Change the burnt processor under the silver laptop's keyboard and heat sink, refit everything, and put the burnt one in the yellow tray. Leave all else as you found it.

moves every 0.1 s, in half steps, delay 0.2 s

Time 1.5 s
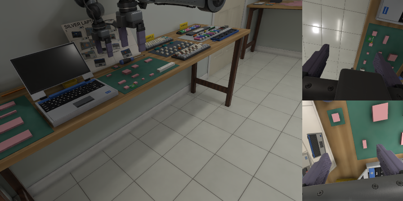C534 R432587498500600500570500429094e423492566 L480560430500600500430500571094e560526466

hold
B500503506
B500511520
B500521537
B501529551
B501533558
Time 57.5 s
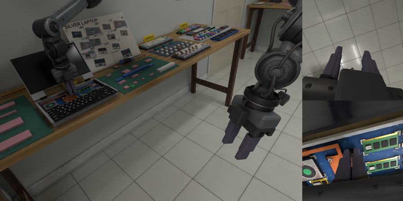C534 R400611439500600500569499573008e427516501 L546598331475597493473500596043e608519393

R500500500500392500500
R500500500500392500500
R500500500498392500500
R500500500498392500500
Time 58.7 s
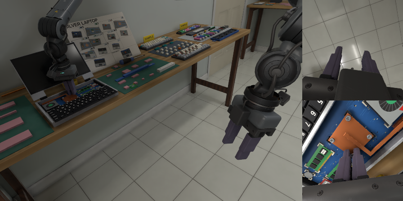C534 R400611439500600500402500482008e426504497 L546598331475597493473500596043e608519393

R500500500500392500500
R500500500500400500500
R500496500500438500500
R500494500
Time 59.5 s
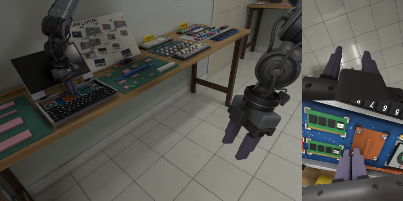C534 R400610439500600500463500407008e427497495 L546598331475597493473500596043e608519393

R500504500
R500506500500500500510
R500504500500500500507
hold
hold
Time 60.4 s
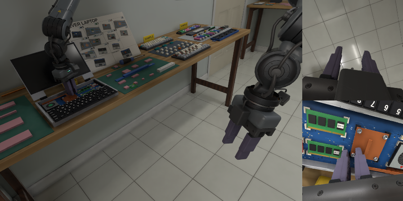C534 R400611439500600500463500407014e427497495 L546598332475597493473500596043e608519393

R502486496500532500500
R514490484500538500500
R530496468500538500500
R539500461500538500500
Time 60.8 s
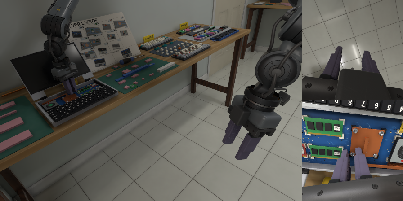C534 R400609438500600500448500415015e426497495 L546598331475597493473500596043e608519393

R535500464500542500500
R521500478500568500500
R507502495500594500500
R500500502500604500500
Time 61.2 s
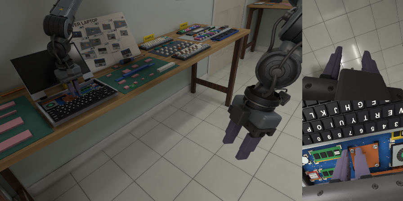C534 R408609431500600500423500437015e429499491 L547598331475597493473500596043e608519393

R498500502500606500500
R498500500500608502500
R500500498500608500500
R502500500500608500500
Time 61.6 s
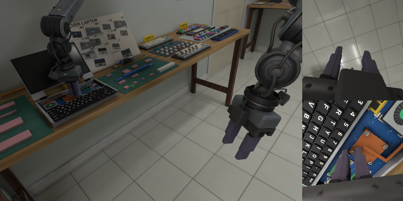C534 R408609431500600500401500512015e429504492 L546598331475597493473500596043e608519393

R500500500500608500500
R500500500500606500500
R500502500500606500500e502512502
R500500500500608500500
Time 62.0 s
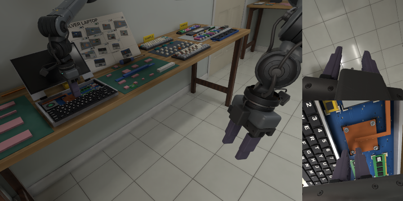C534 R408609431500600500442500582015e429509494 L546598331475597493473500596043e608519393

R500500500500608500500
R500500502500606500500
R500500500500606500500
R500500500500608500500
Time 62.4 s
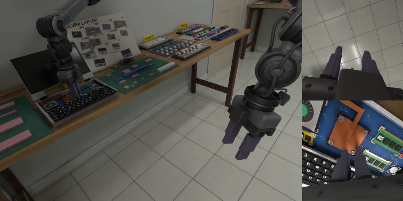C534 R408609431500600500521500598015e429512495 L546598331475597493473500596043e608519393

R500500498500608500500
R500500500500606500500
R500500500500608500500
R500502500500608500500
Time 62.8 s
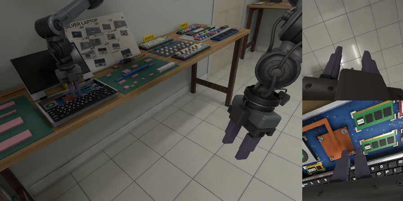C534 R408609431500600500586500551015e430516496 L546598331475597493473500596043e608519393

R500500500500608500500
R502500500500608500500
R500500500500606500500
R500500500500600500500
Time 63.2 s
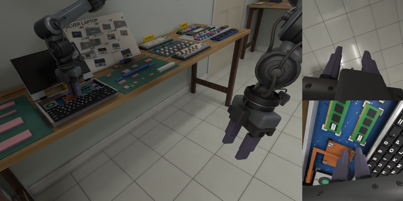C534 R408609431500600500595500470015e431520496 L546598331475597493473500596043e608519393

R500500500500588500500e502504498
R500500500500560500500
R498500498500530500500
R500500500500510500500
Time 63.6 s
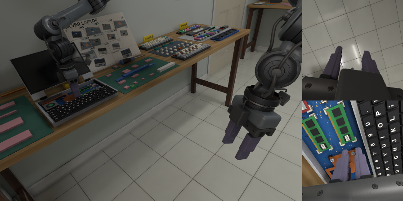C534 R408609431500600500553501415015e432522496 L546598331475597493473500596043e608519393

hold
hold
hold
R500510500
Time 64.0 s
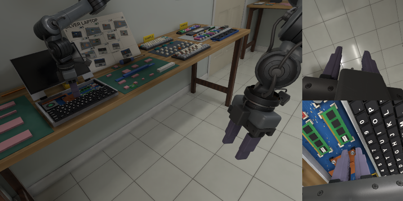C534 R408609431500600500546501411015e432522496 L546598331475597493473500596043e608519393

R500516500500500500485
R500512500
R500504500
hold
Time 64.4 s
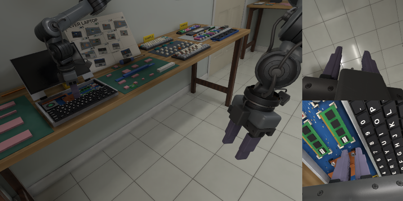C534 R408611431500600500546501411015e433523496 L546598331475597493473500596043e608519393

hold
hold
R500500500500492500500
R500500500500454500500
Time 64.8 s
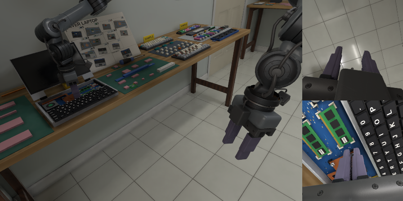C534 R408611431500600500546500411007e433523496 L546598331475597493473500596043e608519393

R500500500500414500500
R500500500500396500500
R500500500500392500500
R500500500500392500500
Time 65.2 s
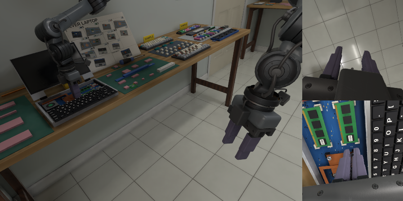C534 R408611431500600500580500440007e433522496 L546598331475597493473500596043e608519393

R500500500500392500500
R500500500500392500500
R500500500500392500500
R502500500500392500500e493476495
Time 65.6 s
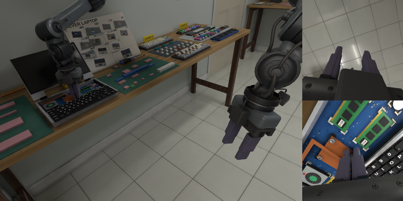C534 R408611431500600500598500519007e431519496 L546598331475597493473500596043e608519393

R502500500500392500500
R502500500500392500500
R502500500500392500500
R502500500500392500500
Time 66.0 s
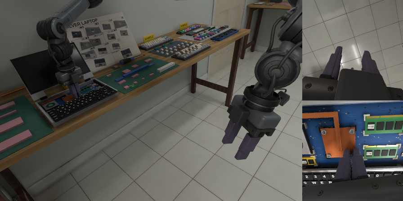C534 R408611431500600500552500586007e430515495 L546598331475597493473500596043e608519393

R502500500500390500500
R502500500500390500500
R502500502500392500500
R502500502500394500500
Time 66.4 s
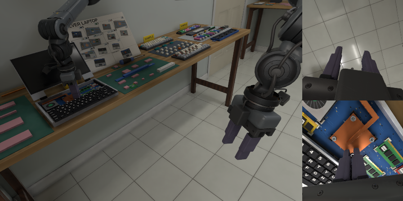C534 R408611430500600500471500596007e430511494 L546598331475597493473500596043e608519393

R502500502500392500500
R502500502500392500500
R502500502500392500500
R502500502500392502500
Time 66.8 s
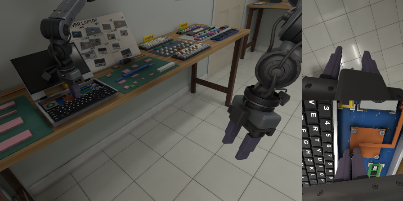C534 R408611430500600500410501543007e429507493 L546598331475597493473500596043e608519393

R502500502502392502500
R500500502502392500500
R500500502500400500510
R500500502500438500508
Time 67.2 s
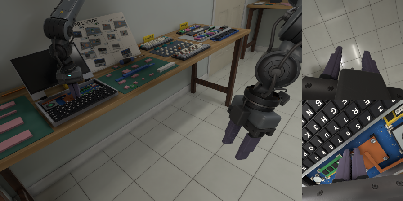C534 R408611430500600500408500461007e429503491 L546598331475597493473500596043e608519393

hold
R500500500
R500500500500508500500
R500500500500546500500
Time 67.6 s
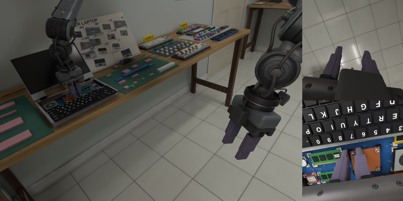C534 R408611431500600500429500430015e430500490 L546598332475597493473500596043e608519393

R500500500500588500500
R500500500500606500500
R500500500500608500500
R500500500500608500500
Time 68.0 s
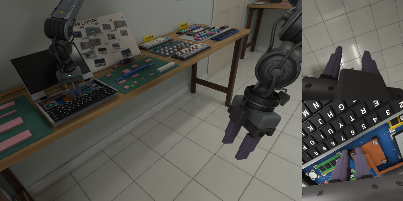C534 R408611431500600500405500469015e429502491 L546598331475597493473500596043e608519393

R500500500500608500500
R498500500500608500500
R500502500500608500500
R500500498500608500500
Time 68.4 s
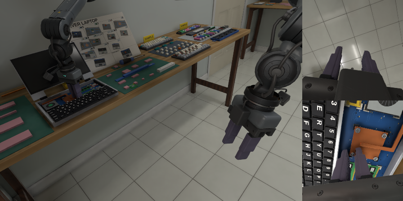C534 R408611431500600500413500549015e429507493 L546598331475597493473500596043e608519393

R500500500500608500500
R500500500500608500500
R500500500500608500500
R500500500500608500500
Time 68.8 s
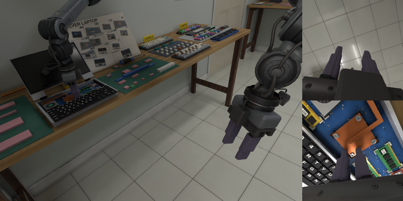C534 R408611431500600500478500598015e430512494 L546598331475597493473500596043e608519393

R500502500500608500500
R500500500500606500500
R500500498500608500500
R502500500500608498500
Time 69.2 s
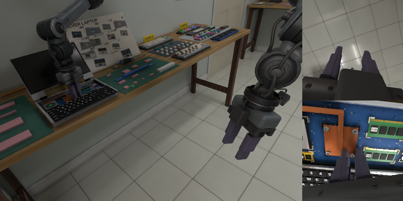C534 R408611431500600500558500582015e430516495 L546598331475597493473500596043e608519393

R500500500500608500500
R500500500502608500500
R500500500500608500500
R500500500500608500500
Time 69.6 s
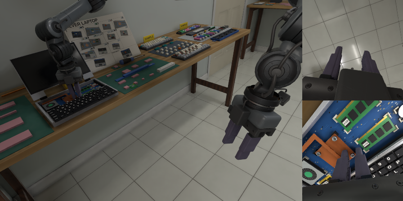C534 R408611431500600500599500512015e432520496 L546598331475597493473500596043e608519393

R500500502500608500500
R500500500500608500500
R500500498500600500500e502502498
R500502500500562500500
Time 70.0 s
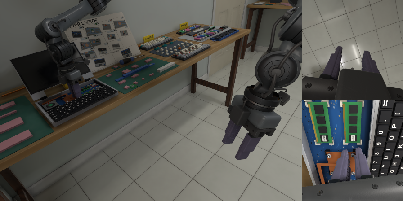C534 R408611431500600500575500434015e433523496 L546598331475597493473500596043e608519393

hold
R500500500
R500500500500500500485
hold
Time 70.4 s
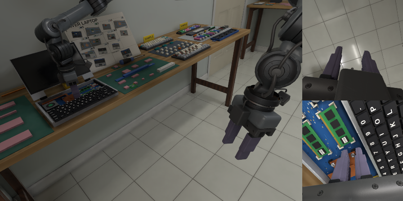C534 R408611431500600500546500411015e433524496 L546598331475597493473500596043e608519393

R500500500
hold
hold
hold
R500500500500492500500
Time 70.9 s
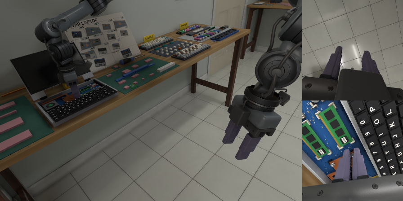C534 R408611431500600500546500411007e433524496 L546598331475597493473500596043e608519393

R500500500500454500500
R500500500500412500500
R500500500500396500500
R500500500500392500500
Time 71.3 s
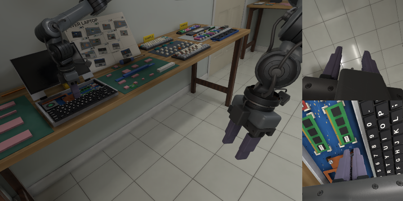C534 R408611431500600500566500425007e433523496 L546598331475597493473500596043e608519393

R500500500500392500500
R500500500500392500500
R500500500500392500500
R500500500500392500500
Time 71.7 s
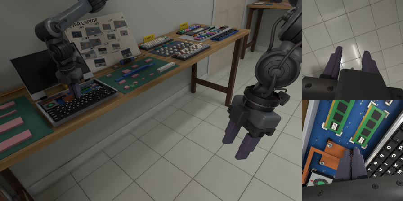C534 R408611431500600500600500498007e432520496 L546598331475597493473500596043e608519393

R502500500500392500500
R502500500500392500500
R502500500500392500500
R502500500500392500500
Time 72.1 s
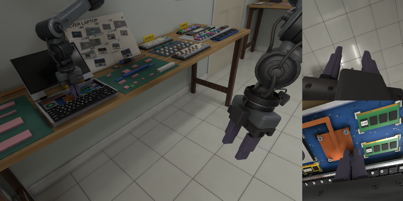C534 R408611431500600500568500573007e431518495 L546598331475597493473500596043e608519393

R502500500500392500500
R502500500500392500500
R502500500500392498500e497476494
R502500502500392498500
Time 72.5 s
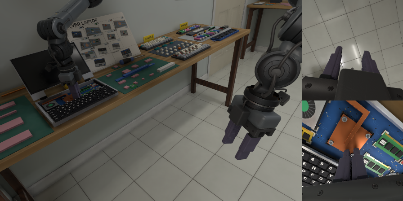C534 R408611431500600500492500600007e430514494 L546598331475597493473500596043e608519393

R502500502500392500500
R502500502500392500500
R502500502500392500500
R502500502500392500500
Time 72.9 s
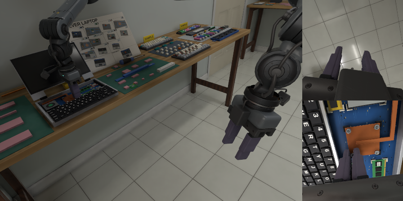C534 R408611430500600500420500560007e429510493 L546598331475597493473500596043e608520393

R502500502500392500500
R502502502500392500500
R500502502500392500500
R500502502500400500500
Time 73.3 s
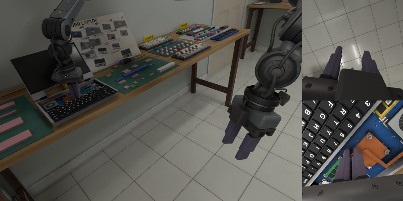C534 R408611430500600500402500481007e429506492 L546598331475597493473500596043e608520393

R500502502500440502500
R500502502502480502500
hold
hold
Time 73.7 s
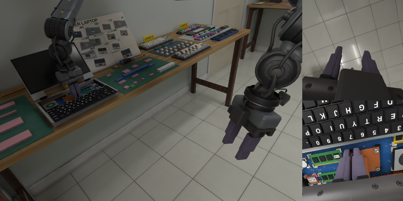C534 R408611430500600500428500430007e429502491 L546598331475597493473500596043e608520393

R500502502500502500510
R500502502500502500508
hold
R500502502500500500500
hold
